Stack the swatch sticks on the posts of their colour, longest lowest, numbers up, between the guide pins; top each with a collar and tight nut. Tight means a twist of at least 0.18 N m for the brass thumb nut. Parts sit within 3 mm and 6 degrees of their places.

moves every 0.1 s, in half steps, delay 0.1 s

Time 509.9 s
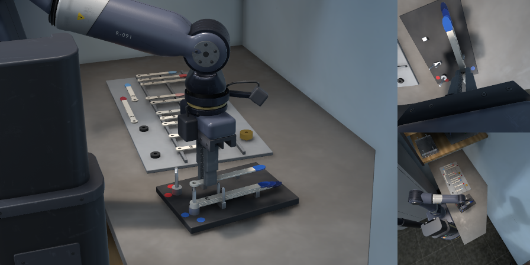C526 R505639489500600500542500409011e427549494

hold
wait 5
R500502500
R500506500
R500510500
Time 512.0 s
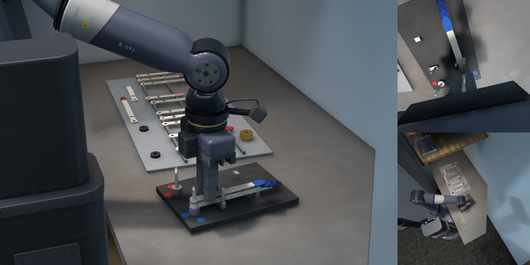C526 R505647489500600500542500409011e431549494

hold
hold
R500502500500500500510
hold
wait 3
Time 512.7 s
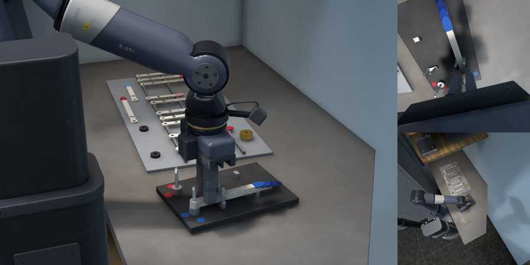C526 R505648489500600500542500409011e431549494

hold
R500498502
hold
hold
R500488500
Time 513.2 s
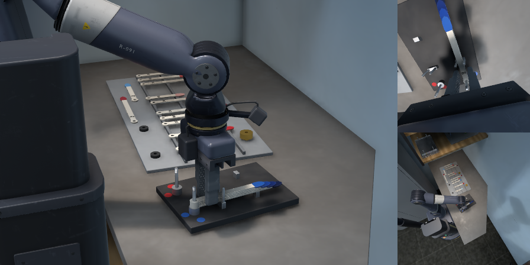C526 R505648489500600500542500409021e431549494

R500474500
R500460502
R498452508
R496456526
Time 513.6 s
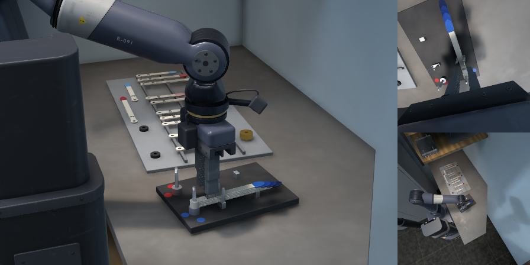C526 R505641489500600500542500409021e429549494

R494470548500502500500
R488486573500504500500
R486496593500506500500
R483504603500506500500
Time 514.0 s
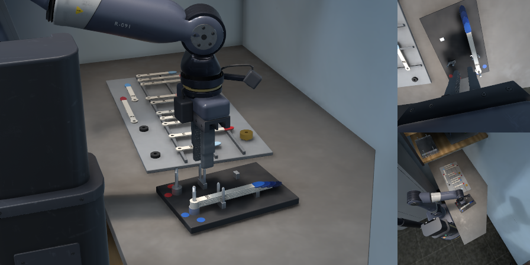C526 R503636502500600500540500408021e424549494

R483510605500506500500
R481516604502506500500
R483518605502506500500
R483516603502506500500
